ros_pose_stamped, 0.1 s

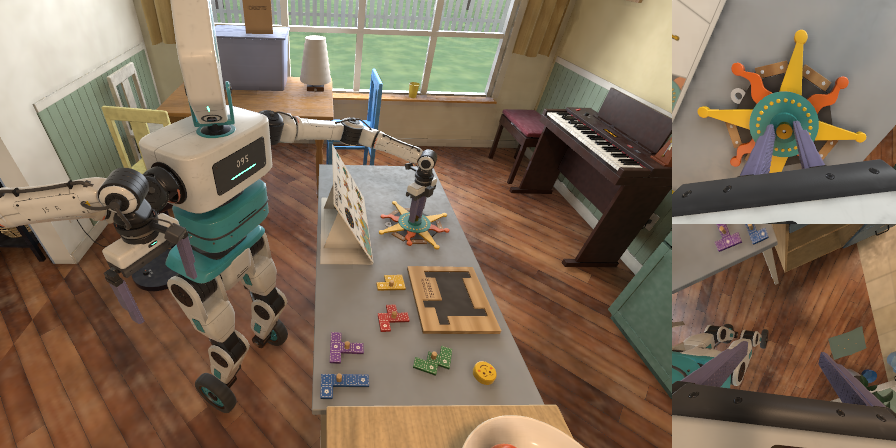R 240 -370 320, 0 0 -100, 0 -100 0, 128. L 525 541 46, 0 0 -100, 32 95 0, 34. Base. Camera 779 -637 917, -36 69 -62, 87 49 3
right_pose: {position: {x: 0.2396, y: -0.3699, z: 0.3199}, orientation: {x: -1.000, y: 0.000, z: 0.000, w: 0.000}}
right_gripper: {position: 0.1280}
left_pose: {position: {x: 0.5245, y: 0.5406, z: 0.0457}, orientation: {x: 0.160, y: 0.987, z: 0.000, w: 0.002}}
left_gripper: {position: 0.0338}
base: {forward: 0.0000, left: 0.0000, turn_left: 0.000}

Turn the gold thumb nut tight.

right_pose: {position: {x: 0.2394, y: -0.3699, z: 0.3201}, orientation: {x: -1.000, y: 0.000, z: 0.000, w: 0.000}}
left_pose: {position: {x: 0.5247, y: 0.5406, z: 0.0459}, orientation: {x: 0.159, y: 0.987, z: 0.000, w: 0.001}}
left_gripper: {position: 0.0000}
